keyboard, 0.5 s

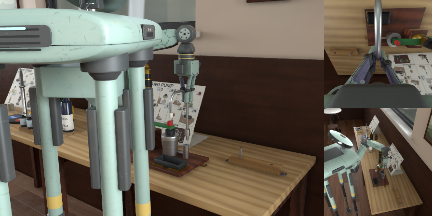R 91 256 1271, 0 100 0, -77 0 64, 9. Base. Camera 522, 0 23 97, 100 2 0

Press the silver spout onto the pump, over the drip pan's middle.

> a2 f3 q1 x8
